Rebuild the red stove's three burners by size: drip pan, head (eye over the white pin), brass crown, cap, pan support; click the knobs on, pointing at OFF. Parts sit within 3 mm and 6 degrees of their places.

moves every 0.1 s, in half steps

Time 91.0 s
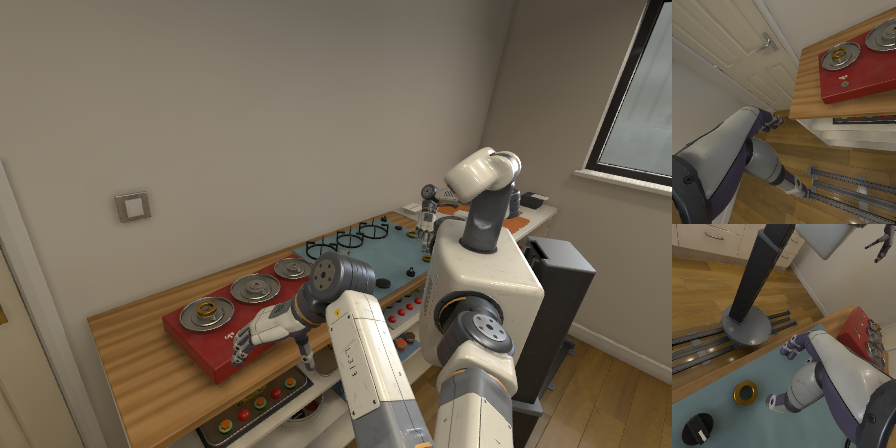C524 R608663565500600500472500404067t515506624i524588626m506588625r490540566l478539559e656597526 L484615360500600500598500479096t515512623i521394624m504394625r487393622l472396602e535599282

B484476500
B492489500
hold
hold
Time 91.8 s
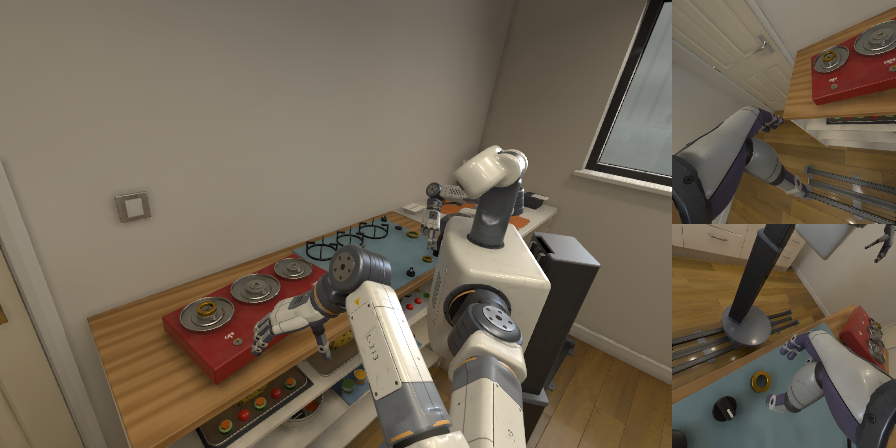C524 R613663569500600500472500404067t515506624i524588626m506588625r490540566l478539559e661597531 L489615365500600500598500479096t515512623i521394624m504394625r487393622l472396602e540599287

hold
hold
R499504498
R501514502
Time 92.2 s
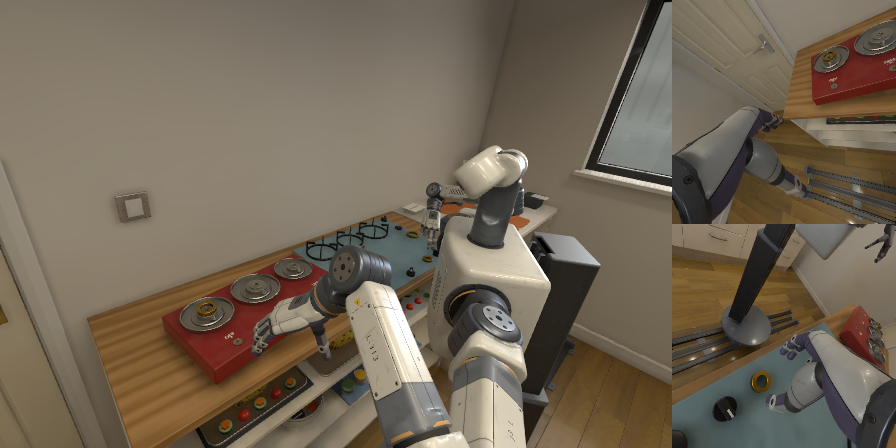C524 R613663569500600500472500404067t515506624i524588626m506588625r490540566l478539559e661597531 L489615365500600500598500479096t515512623i521394624m504394625r487393622l472396602e541599287

R500536503
R498554501
R497552500
R499540498
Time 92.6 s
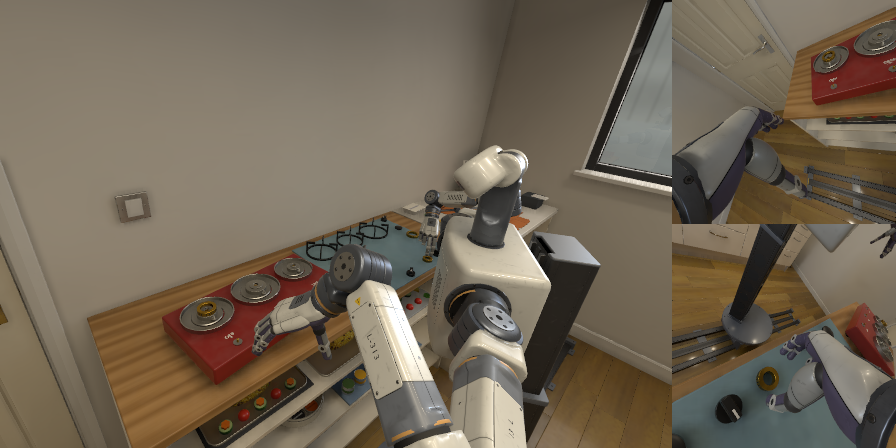C524 R613672570500600500472500404067t515506624i524588626m506588625r490540566l478539559e660599533 L489615365500600500598500479096t515512623i521394624m504394625r487393622l472396602e541599287

R500522500
hold
hold
hold
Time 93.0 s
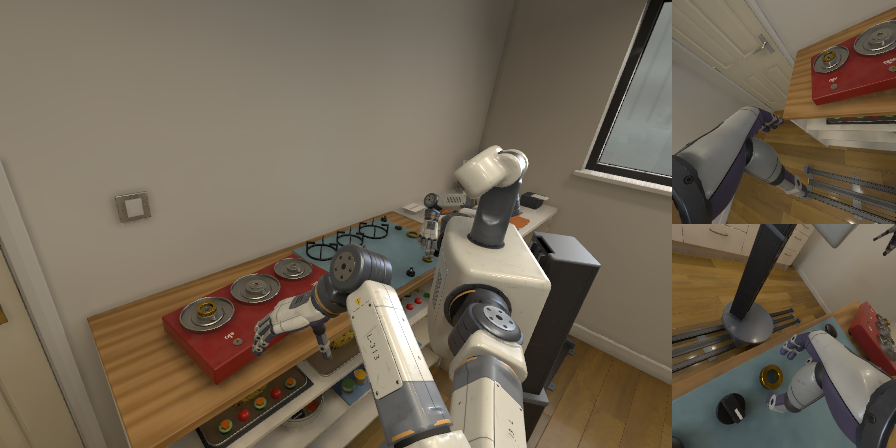C524 R613675570500600500472500404067t515506624i524588626m506588625r490540566l478539559e660600534 L489615365500600500598500479096t515512623i521394624m504394625r487393622l472396602e541599287

R500518500500502500500t500512500i500489500m500488500
R500536500
R500536500t500511500i500489500m500488500
R500526500t500508500
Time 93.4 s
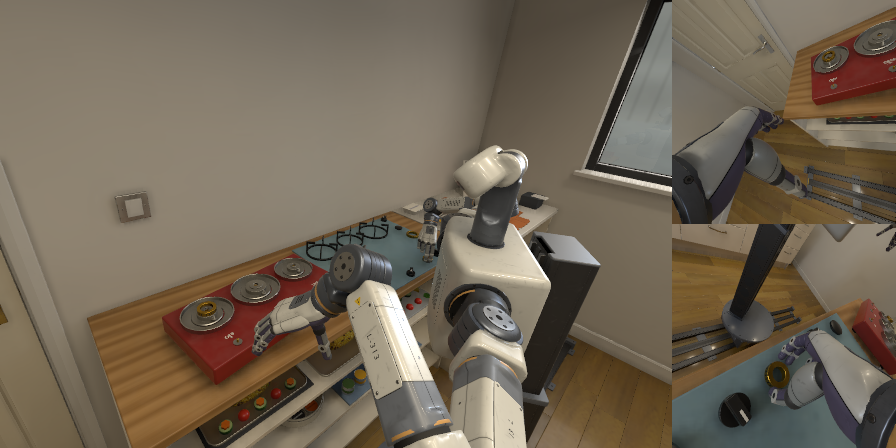C524 R613681570500600500471500404044t515517625i524577626m506576626r490540566l478539559e659602535 L489615365500600500598500479096t515512623i521394624m504394625r487393622l472396602e541599287

R500514500t500502500i500494500m500495500
Rt500503500
Rt501506499i500496499m500496499
Rt502524494i499489497m500489496r500500498l501500498
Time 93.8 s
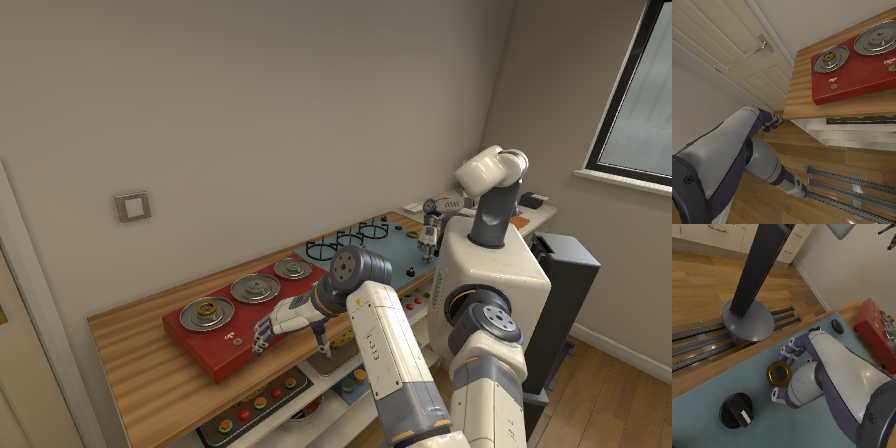C524 R613682570500600500471500404039t515519625i524573625m506573625r490540566l478539559e659602535 L489615365500600500598500479096t515512623i521394624m504394625r487393622l472396602e541599287

R500500500t504539486i498482495m500482493r500500497
Rt504539485i498482495l501501497
Rt503537486i497481495m499481493r500500497
Rt503532489i497482496m499482494r500500497l501500498
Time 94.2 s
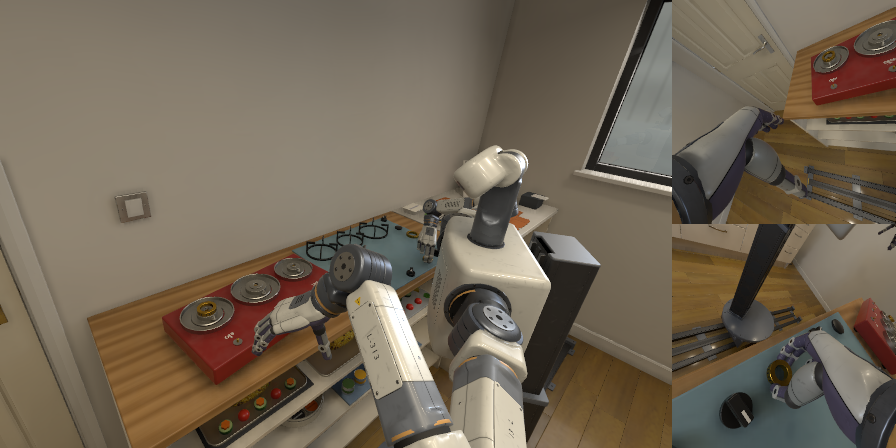C524 R613682570500600500471500404035t515522624i524573625m506572625r490540562l479540556e659602535 L489615365500600500598500479096t515512623i521394624m504394625r487393622l472396602e541599287

Rt502527492i498485497m500485496l500500498
Rt501520495i499488498m501489497r500500497l500500498
Rt501515497i499491498m501491498l500500498
Rt500510498i499493499m500493498r500501497l500501498
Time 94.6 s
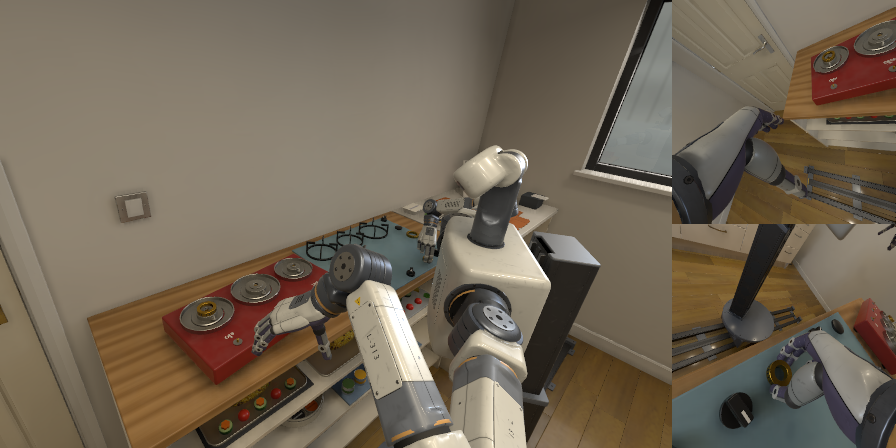C524 R613682570500600500471500404037t515521624i524572625m506572625r490540559l479540554e659602535 L489615365500600500598500479096t515512623i521394624m504394625r487393622l472396602e541599287

R497498500t500507499i499496499m500495499l500501498
R485492494501504502500t500506499i499497499m500496499
R466484486501510502500r500501499
R442480475500518500500t501511498i499495499m500495498
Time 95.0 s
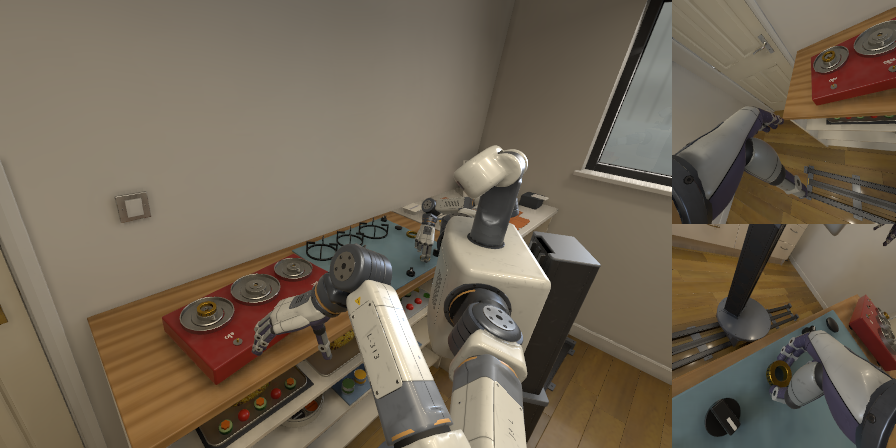C524 R608680568500600500466500406038t515519624i524573625m506572626r490541557l478541552e659602535 L489615365500600500598500479096t515512623i521394624m504394625r487393622l472396602e541599287

R419480465500524500500t501517497i499492499m500492498
R407478459500526500500t502524494i499489498m500489496r500501499l500501500
R401478458500528500500t502525493i499488497m500488496l500501499
R400480457500530500500t502523494
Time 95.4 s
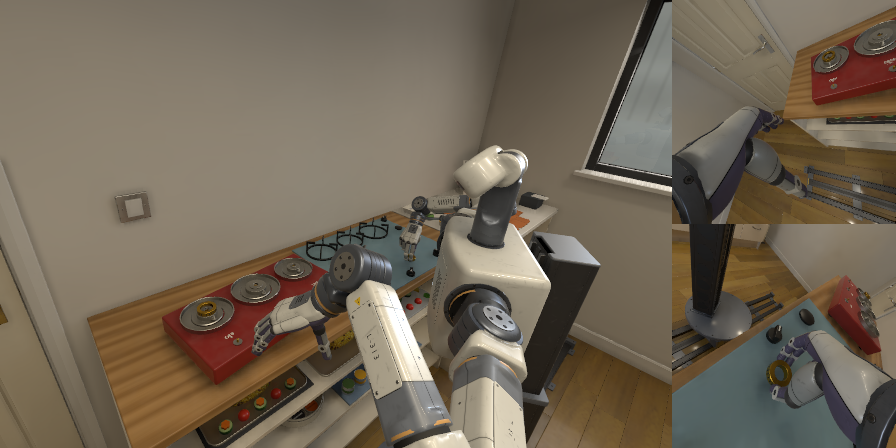C524 R588676559501600500448501414036t515521624i525572625m506572625r490542557l478542551e658601536 L489615365500600500598500479096t515512623i521394624m504394625r487393622l472396602e541599287

R400480457500530500500t501520495i498490498m500490497
R401480458498530501500t501518495i498491498
R401480458500528503500t501517496m499491497
R400480457501530502500t501516497i499492499m499492498e469504525
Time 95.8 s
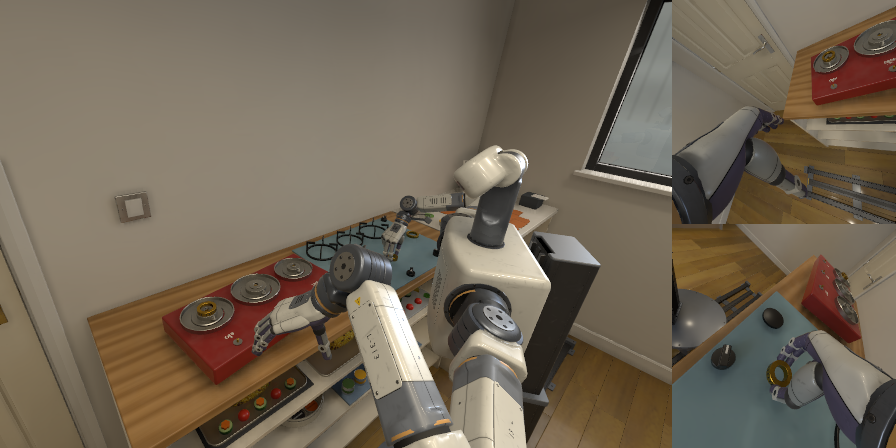C524 R567672551500600500432500427037t515520624i524572625m506572625r490542556l478542551e653600540 L489615365500600500598500479096t515512623i521394624m504394625r487393622l472396602e541599287

R400478457501530502500t501518497m500491498
R400478457498530501500t501519496i499491499
R401480458498530501500
R401482458500528500500t501514497i499492498m500492497
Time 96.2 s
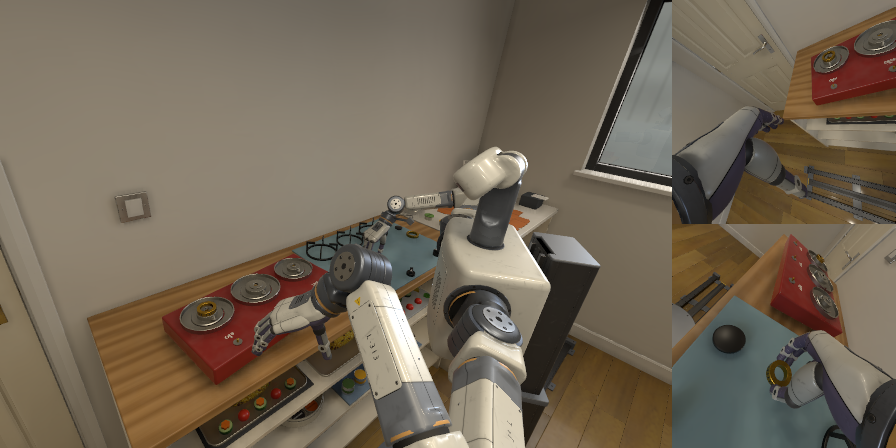C524 R548668543500600500419500442037t515521624i524572626m506572626r490542556l478542551e644600547 L489615365500600500598500479096t515512623i521394624m504394625r487393622l472396602e540599287

R403480457500528500500t501510498i499494499m500494498r499501499
R403480457501530502500t501508499i499496499m500495499
R400478457500530503500t500507499i499497499m500496499
R400480457498530501500t500509498i499496499
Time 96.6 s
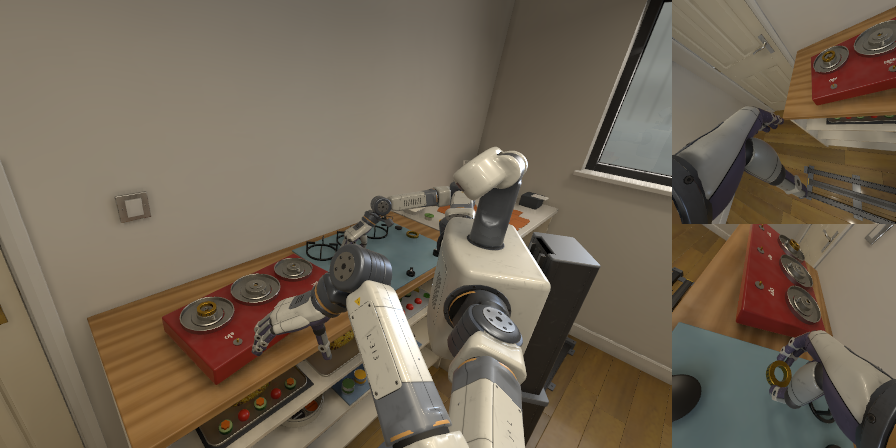C524 R525663533500600500408500462038t515519625i524572625m506572626r489543556l478542551e628602555 L489615365500600500598500479096t515512623i521394624m504394625r487393622l472396602e540599287

R400480457500530500500t500511498m500495498
R400480457500530500500t501515497i499494499m500493498
R401478458500530500500t502520496i499491498m500490497e391520517
R401478458500530500500t502523495i498489498m500489497e386512511
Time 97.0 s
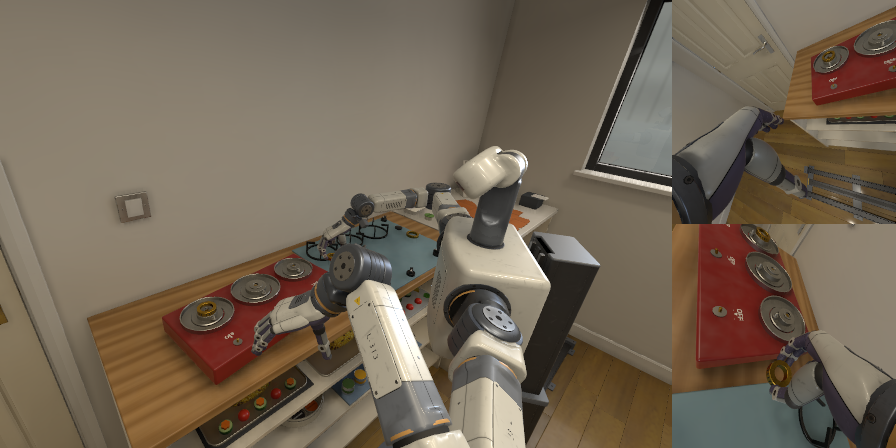C524 R503659524501600500402501482037t515521624i524572625m506572625r489543556l478542551e606607560 L489615365500600500598500479096t515512623i521394624m504394625r487393622l472396602e540599287

R401480458501530502500
R403480457501530502500t501520495i498490498m500490497
R405480458498530501500t501517496i499491498m500491497
R411482461498528501500t501514497i499493498m500492497
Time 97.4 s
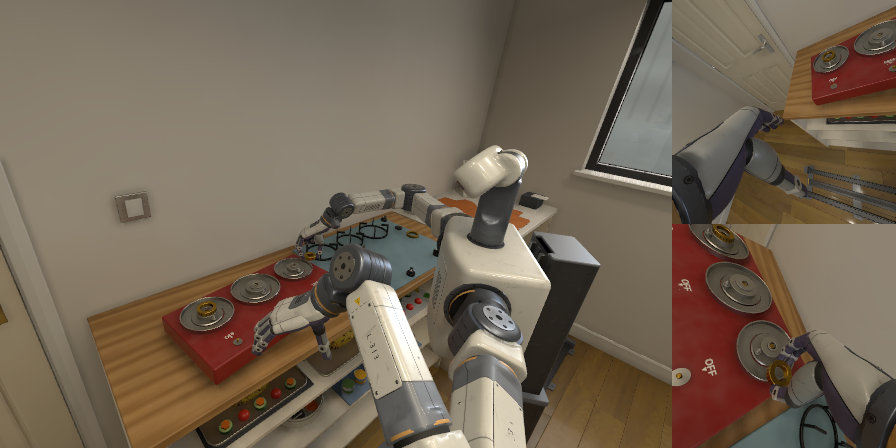C524 R483655515500600499400500504037t515521624i524572625m506572625r489543556l478542551e581609559 L489615365500600500598500479096t515512623i521394624m504394625r487393622l472396602e541599287

R422488465500524500500t501512498i499494499m500493498
R438494473501518502500t501511498m500494498
R454500480501514502500t501515497i499493499m500493498e450496481
R476510489
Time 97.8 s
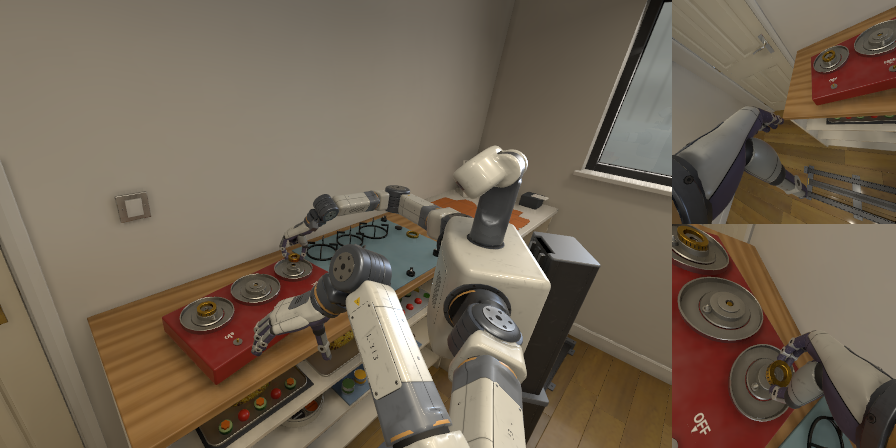C524 R470654510500600500401500516037t515520624i524572625m506572625r489543556l478542551e565610554 L489615365500600500598500479096t515512623i521394624m504394625r487393622l472396602e541599287

R493516498
R501518502
R501516502
hold
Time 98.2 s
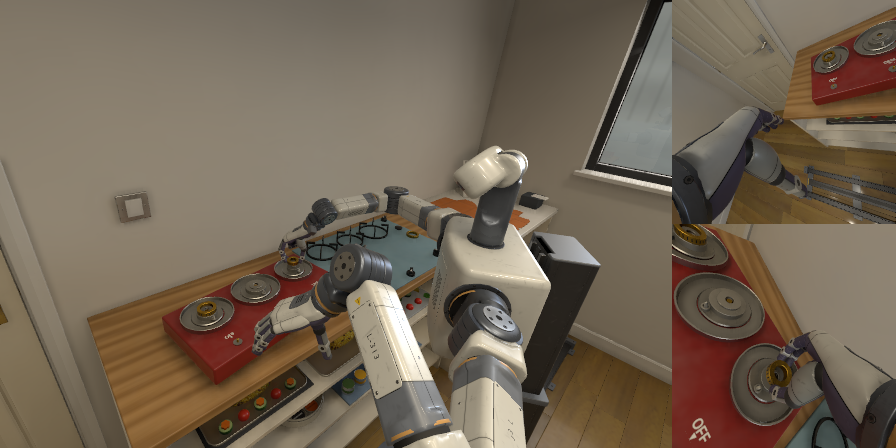C524 R470658510500600500401500516037t515520624i524572625m506572625r489543556l478542551e564611553 L489615365500600500598500479096t515512623i521394624m504394625r487393622l472396602e540599287

Rt500514497
hold
hold
R503504500
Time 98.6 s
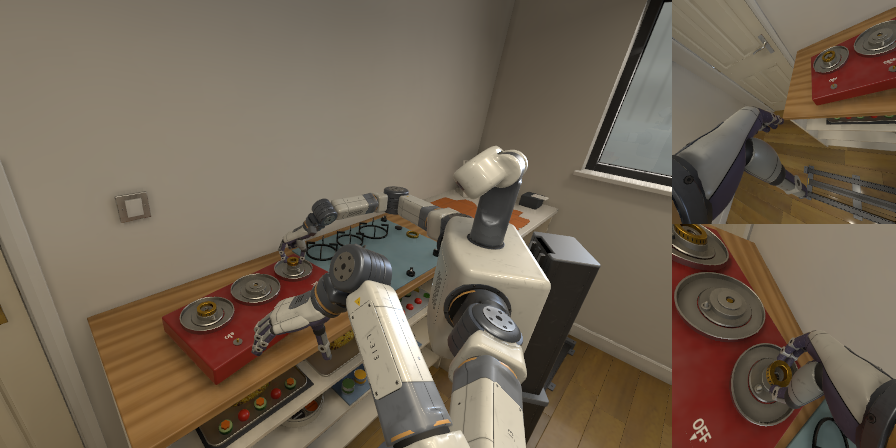C524 R470658510500600500401500516037t515520624i524572625m506572625r489543556l478542551e564611553 L489615365500600500598500479096t515512623i521394624m504394625r487393622l472396602e540599287

R503508500t501515497
R503510500
R500508500
R500508500
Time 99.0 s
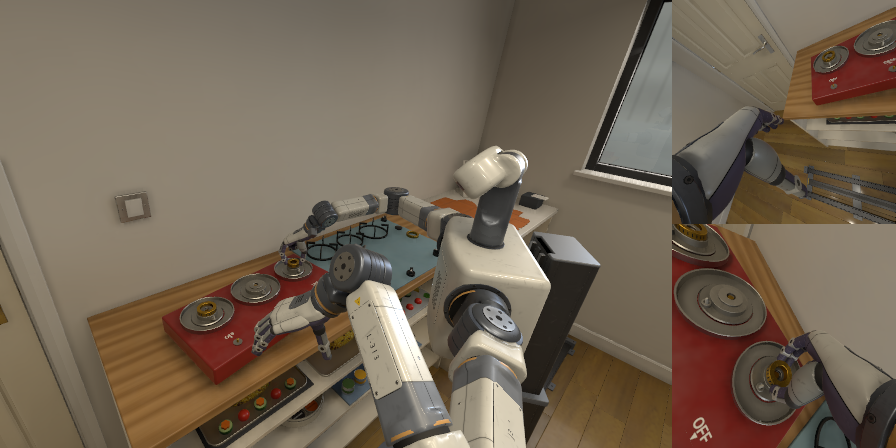C524 R470660510500600500401500516037t515520624i524572625m506572625r489543556l478542551e564612553 L489615365500600500598500479096t515512623i521394624m504394625r487393622l472396602e540599287

R500510500
R500508500
R500508500
Rt501516497
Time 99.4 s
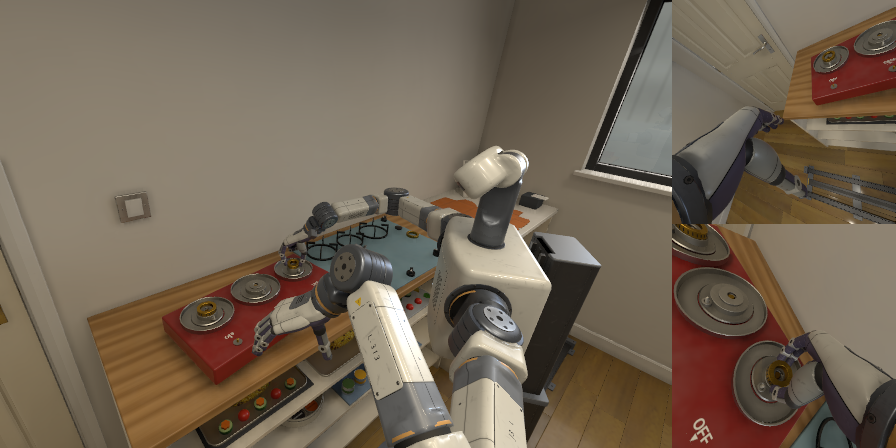C524 R470661510499600500401499516037t515520624i524572625m506572625r489543556l478542551e564612553 L489615365500600500598500479096t515512623i521394624m504394625r487393622l472396602e540599287

R500508500m500492498
Rt501517496i499492498
hold
R498504501
R501498502t501519496m500491498
R501492502t502522495i498490498m499490497
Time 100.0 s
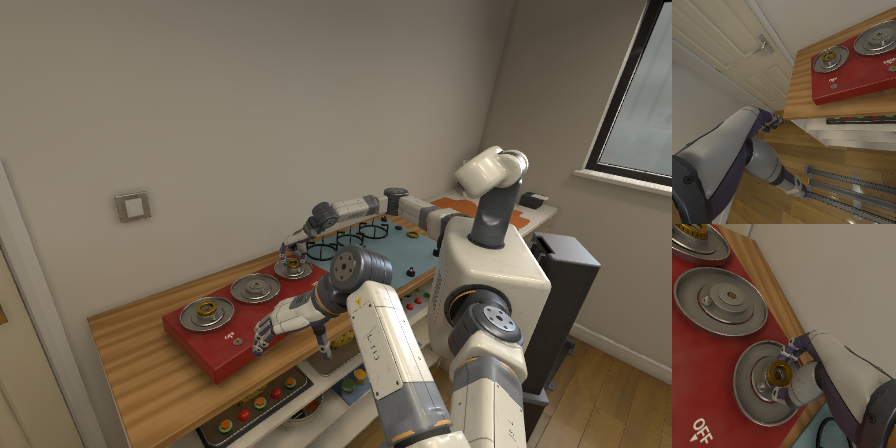C524 R470661510500600500401500516037t515520624i524572625m506572625r489543556l478542551e564612553 L489615365500600500598500479096t515512623i521394624m504394625r487393622l472396602e540599287

Rt502523495m499489497
R501498502t502522495
R501506502t501520495i499490498m500490497
R500510500t501518496
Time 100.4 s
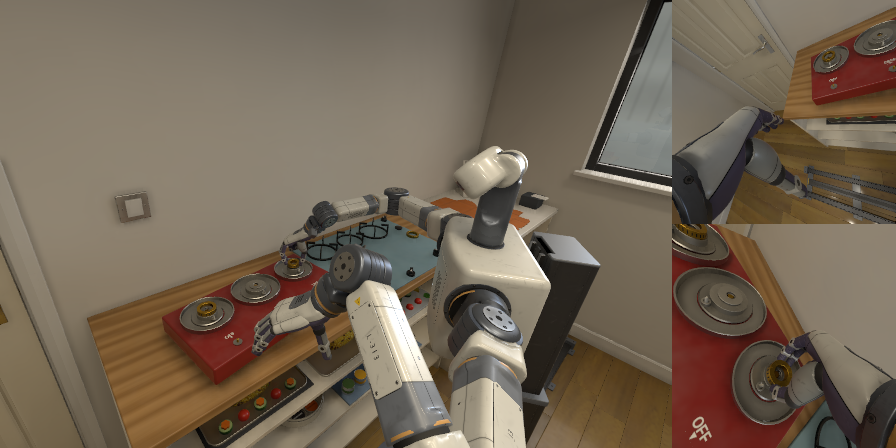C524 R471661510500600500401500516036t515521624i524572625m505572625r489543556l478542551e565612553 L489615365500600500598500479096t515512623i521394624m504394625r487393622l472396602e540599287

R500508500t501516496i499491498m501491497
Rt501515497i499492499m501492498
Rt501514497i499493499
Rt501515497
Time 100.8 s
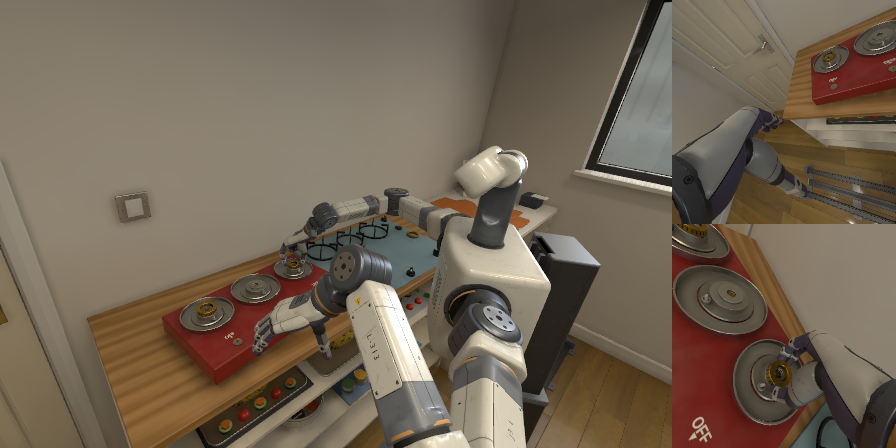C524 R471661510500600500401500516037t515520624i524572625m506572626r489543556l478542551e565612553 L489615365500600500598500479096t515512623i521394624m504394625r487393622l472396602e540599287

R499502498t500511498i499494499m500494498
R499500498t500504500i500498500m500498500
Rt500499500i500501500m500501500
Rt500497500i500503500m500503500
R501496502t500495500i500505500m500505500
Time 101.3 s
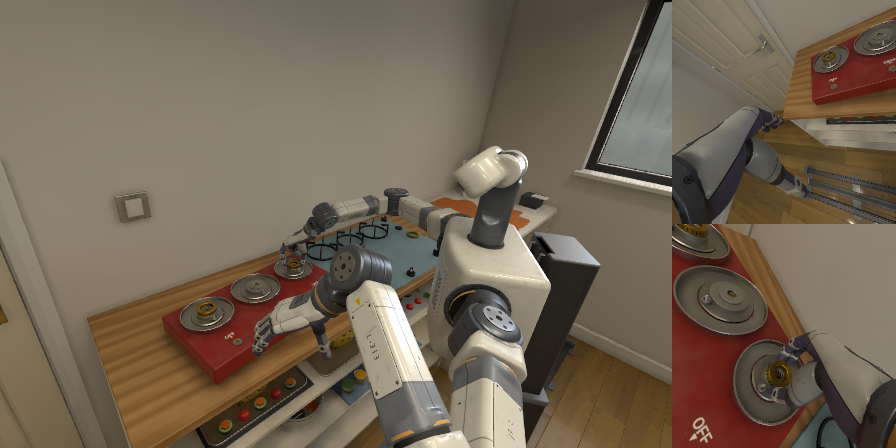C524 R471661510500600500401500516041t515518625i524574626m506574626r489543556l478542551e564613553 L489615365500600500598500479096t515512623i521394624m504394625r487393622l472396602e540599287

R502478503t500484499i500516499m500518499r500498504l501498502
R510460510t500478500i500523500m500524500r500499503l500499503
R534452530500502500500i499519500m500519500r500498507l501498506
R558456551t500490500r500500504l500499504
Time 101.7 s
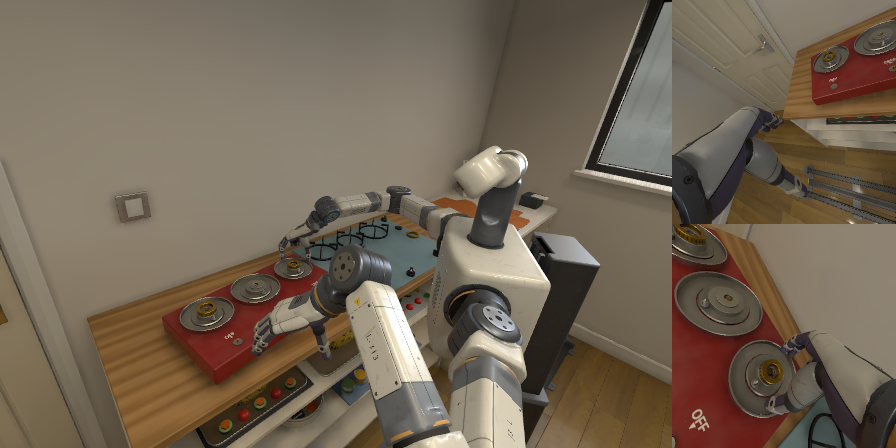C524 R472656512500600500401500516077t515501625i524593626m506593626r490542559l478540553e568610555 L489615365500600500598500479096t515512623i521394624m504394625r487393622l472396602e541599287

R575474566500502500500
R583496572r500500502l500500502
R585510576499502498500
R585514576r500500502l501500502
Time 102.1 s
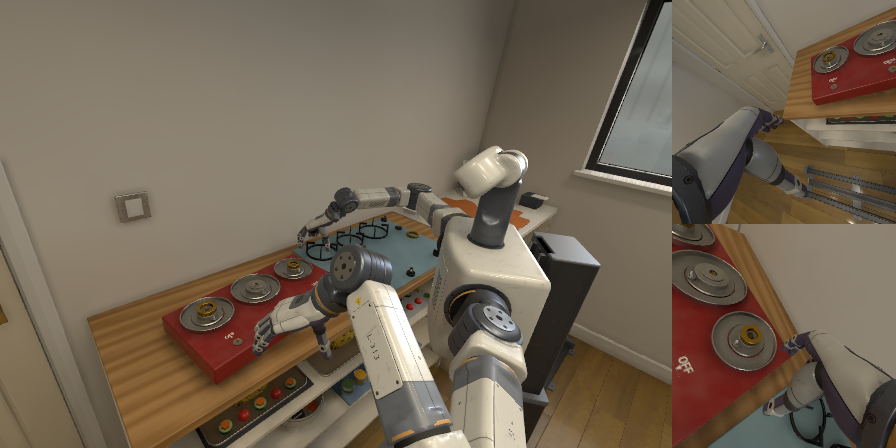C524 R491652528500600500402500518088t515495624i523598626m506598626r490541563l478539558e590608560 L489615365500600500598500479096t515512623i521394624m504394625r487393622l472396602e541599287

R584514574500502500500r500500502
R584514574500502500500l501500501
R584514574500504500500r500499501
R585516576
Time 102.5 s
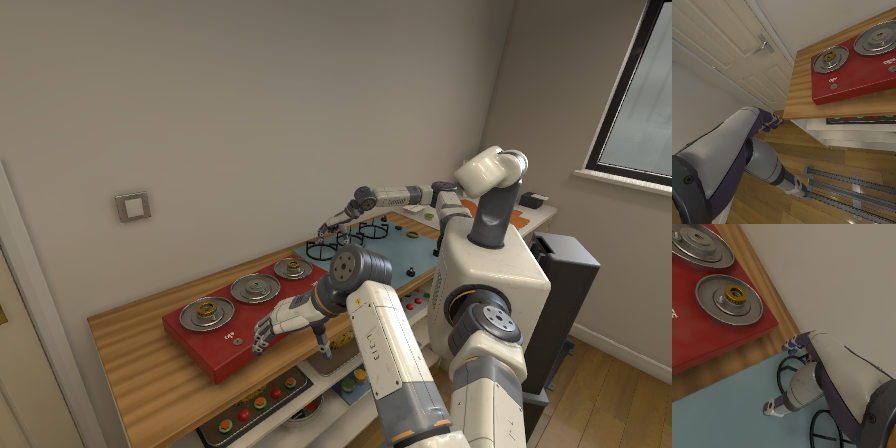C524 R509655543499600500402499520088t515495624i523598626m506598626r490541565l479539559e614605559 L489615365500600500598500479096t515512623i521394624m504394625r487393622l472396602e541599287

R584516574r500499501
R584514574499502498500e590484472
R584514574499504498500e578490469
R584514574e575488466
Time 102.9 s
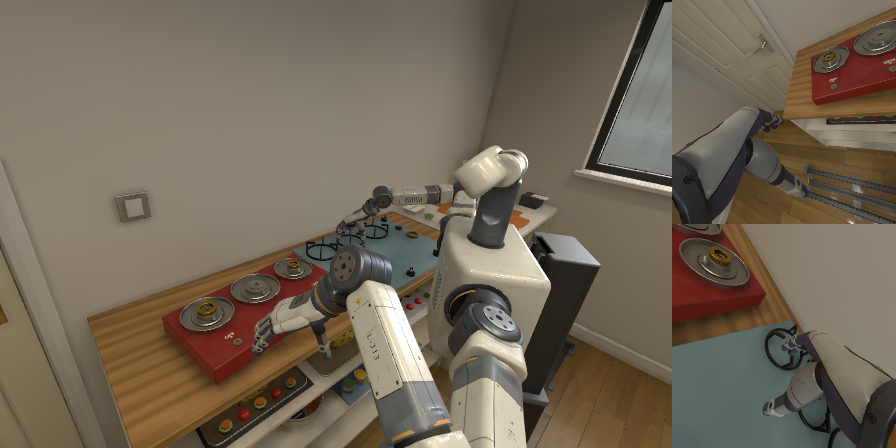C524 R527658559500600499402500522088t515495624i523598626m506598626r490540566l479539559e633601553 L489615365500600500598500479096t515512623i521394624m504394625r487393622l472396602e541599287

R585516576502502499500e565490466
R585516576502502499500
R585514576500502500500
R585514576500502500500
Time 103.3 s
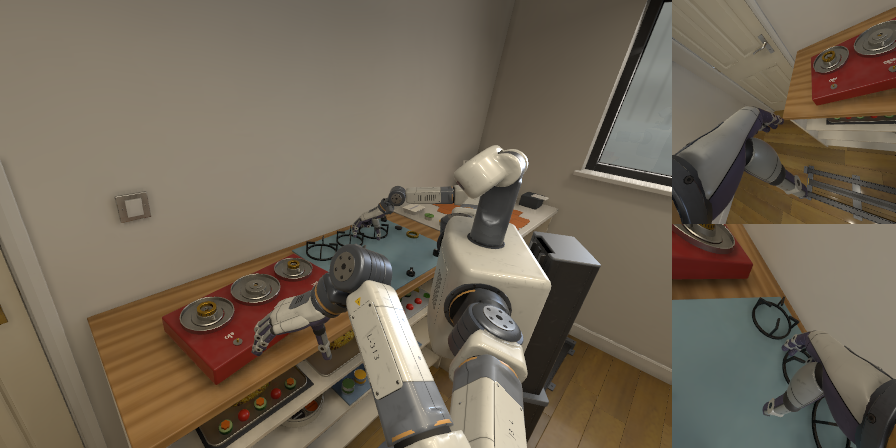C524 R545662575500600499403500523088t515495624i523598626m506598626r490540566l479539559e646599546 L489615365500600500598500479096t515512623i521394624m504394625r487393622l472396602e541599287

R585514576500502500500
R584516574502502499500e534516476
R584516574502502499500
R584514574500502500500
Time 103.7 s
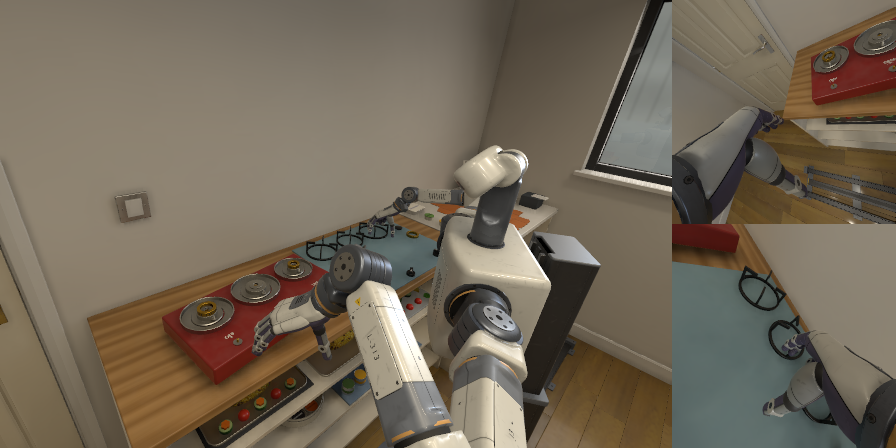C524 R563665590500600500403500525088t515495624i523598626m506598626r490540566l479539559e653602541 L489615365500600500598500479096t515512623i521394624m504394625r487393622l472396602e541599287

R585514576500502500500
R585514576502502499500
R585516576500502497500
R584514574
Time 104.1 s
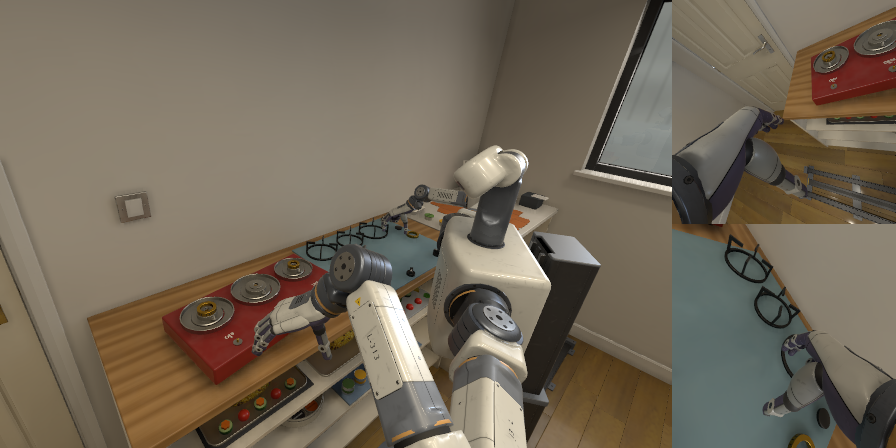C524 R581668606500600500404500526088t515495624i523598626m506598626r490540566l479539559e654606539 L489615365500600500598500479096t515512623i521394624m504394625r487393622l472396602e541599287

R585514576500502500500
R585516576500504500500
R583518572502504499500
R575518566
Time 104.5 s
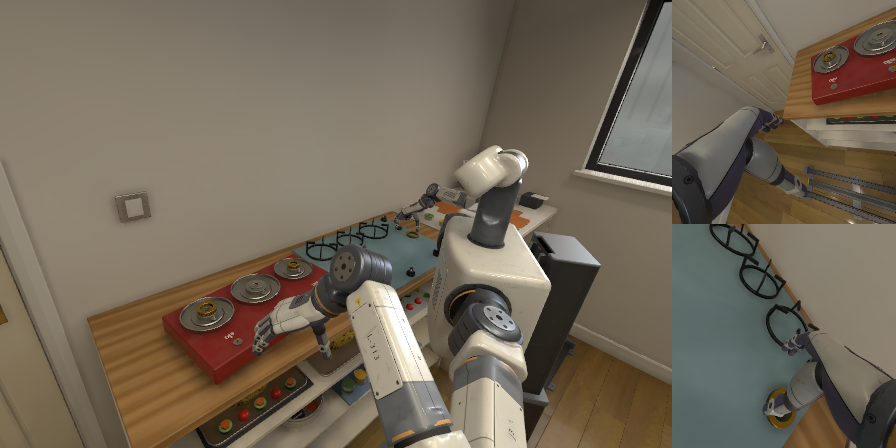C524 R599671622500600499404500528088t515495624i523598626m506598626r490540566l479539559e650611543 L489615365500600500598500479096t515512623i521394624m504394625r487393622l472396602e541599287

R557520552502502499500
R537524534
R518516516
hold
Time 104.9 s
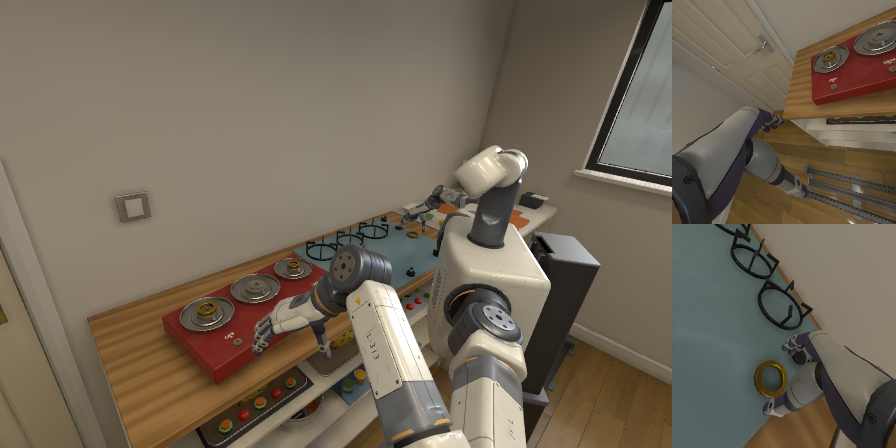C524 R608675630500600500404500529088t515495624i523598626m506598626r490540566l479539559e643614547 L489615365500600500598500479096t515512623i521394624m504394625r487393622l472396602e541599287

hold
hold
R500518500t500506500i500495500m500495500
R500536500t500512500i500489500m500489500
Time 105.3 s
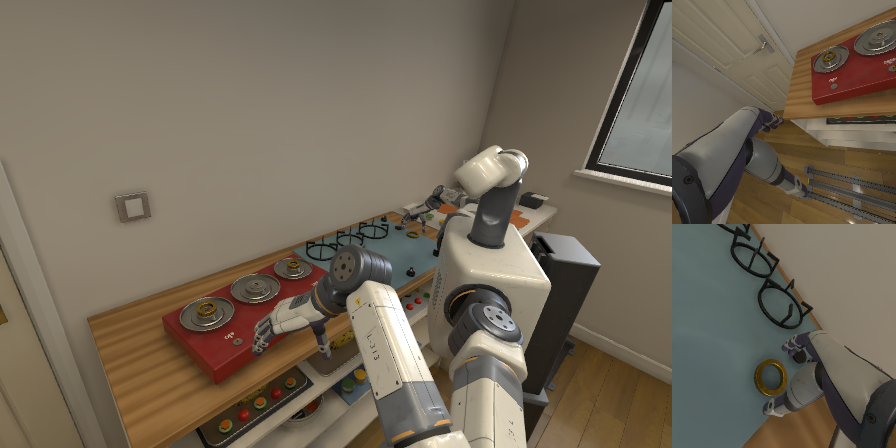C524 R608677629500600500404500529086t515496625i523597626m506597626r490540566l479539559e643614547 L489615365500600500598500479096t515512623i521394624m504394625r487393622l472396602e541599287

R500536500i500489500
R500526500t500511500i500489500m500489500
R500514500t500504500i500499500m500498499
Rt501519498i500492499m500491498r500500498l500500499
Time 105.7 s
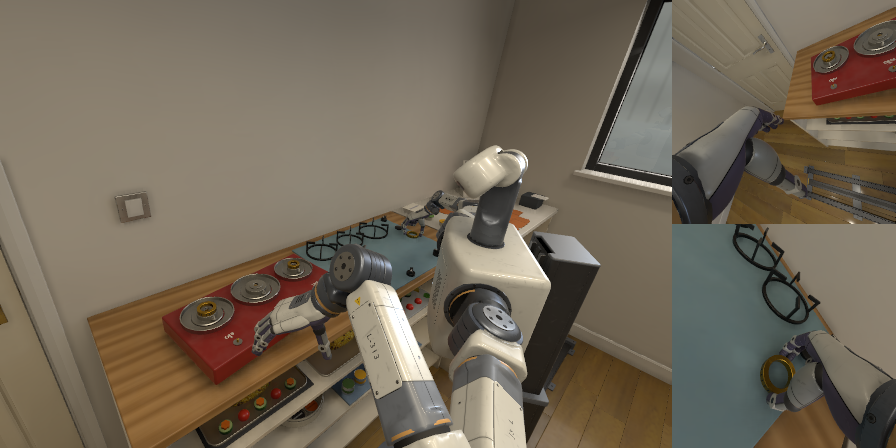C524 R608682630500600500404500529061t515509625i523584626m506585626r490540566l479539559e641617548 L489615365500600500598500479096t515512623i521394624m504394625r487393622l472396602e541599287

R502502499t503535493i499484498m499484496r500500497l500500497
Rt504544488i498477497m499478495l501500497
Rt503539490i498479497m499480495r500500497
Rt502533492m500481496r500500497l501501498
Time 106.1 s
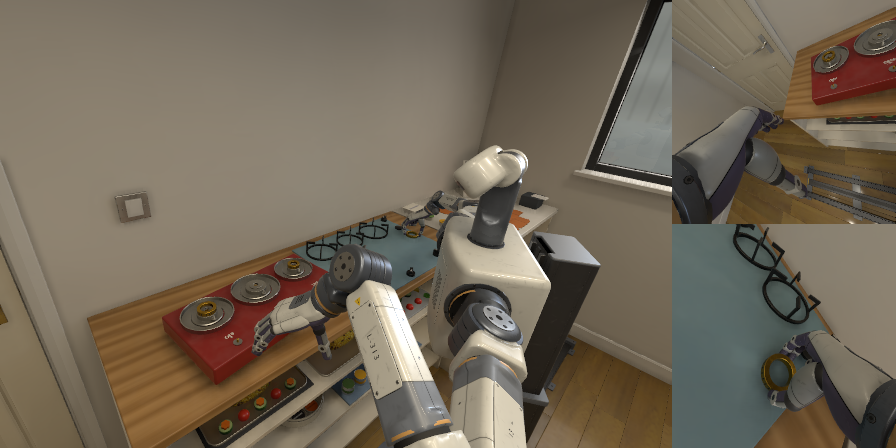C524 R608682629500600500404500529056t515513624i523584625m506583625r490540563l479539556e642617547 L489615365500600500598500479096t515512623i521394624m504394625r487393622l472396602e541599287

Rt502526495i499484499m500485498l500500498
Rt501518497i500488499m501489498r500500497l500500498
Rt500511499i500493500m501493500r500501497l500500498
Rt500502500i500498500m501498500l500501498
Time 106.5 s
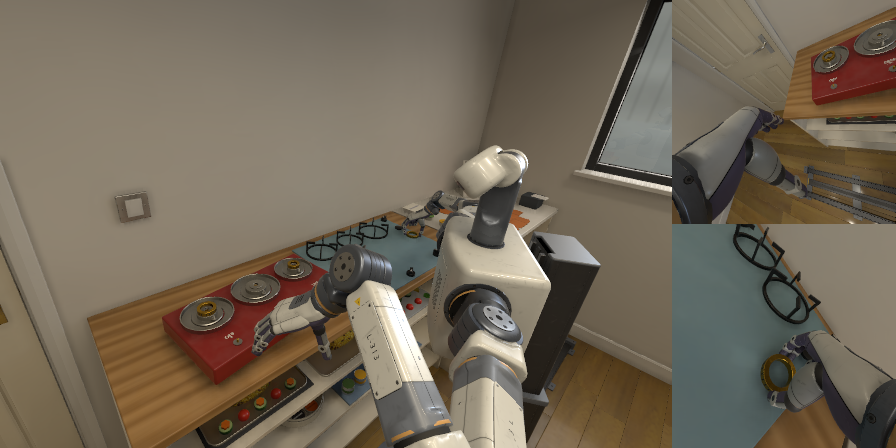C524 R608682629500600500404500529057t515511624i524583625m506583625r490540560l479540554e642617547 L489615365500600500598500479096t515512623i521394624m504394625r487393622l472396602e541599287

Rt500501500m500499500
Rt500504500r500501501l500500501
Rt501511500i499495500m500496500r500500502l501500502
Rt501522497i499490499m500491498
R500490500t503535493i499483498m500484497r500501500l501500500
R499468498t503538491i499481498m500482496r500501498l500501498
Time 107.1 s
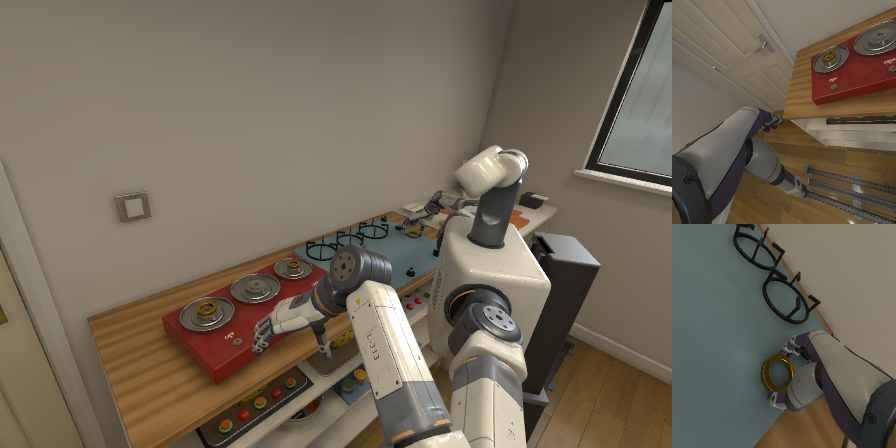C524 R608682629500600500404500529056t515512624i524583625m506583625r490541560l479540554e642616547 L489615365500600500598500479096t515512623i521394624m504394625r487393622l472396602e541599287

R492440493500498500500t503534492m500483496
R483412485500496500500t502528494i498485498m500486497r500501497l500500498
R468408469500494500500t502521497i498488499m499489498l500501498
R449420451500490500500t501516498i498491499m499492499r500501498
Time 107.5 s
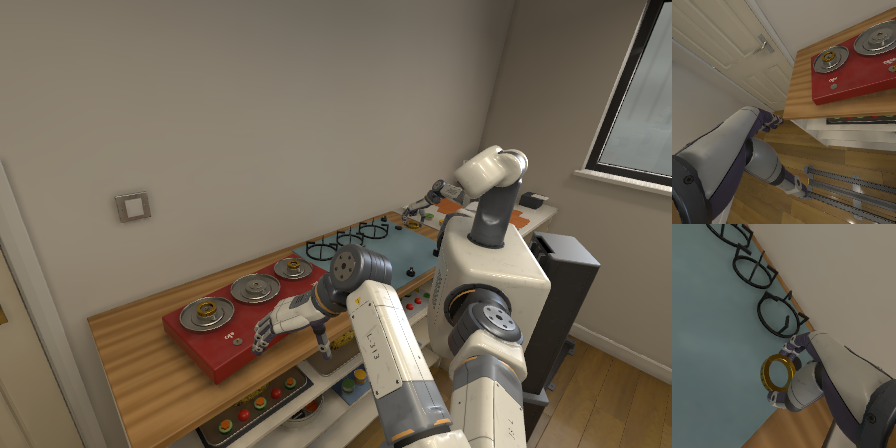C524 R605666626500600500404500527056t515511624i524583625m507582625r490542557l478541552e647610545 L489615365500600500598500479096t515512623i521394624m504394625r487393622l472396602e541599287

R432444436500486500500t501512499i499493499m500494499
R422468427498484501500t501509500i499494500m500495500
R419486424498484501500t501508500i500495500m501496500
R416494423500482500500t501510499r499500501l500499501
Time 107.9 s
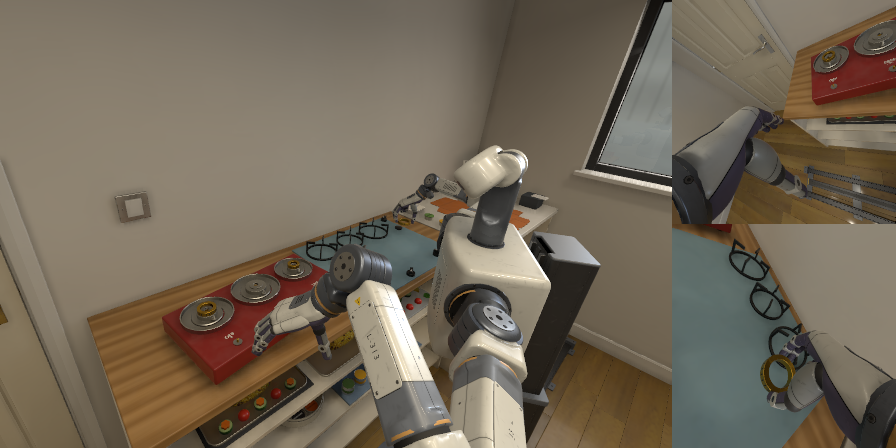C524 R589658612501600500401501516058t515510625i524583625m506582626r490543556l478542551e653606540 L489615365500600500598500479096t515512623i521394624m504394625r487393622l472396602e541599287

R415498422500482500500t501517498i499492499m500493498
R414496420498482501500t501525496i499488499m500489497
R417496420498482501500t502529495i498486499m499487497
R415496422498482501500t502527496i499487499r500500499l501500499
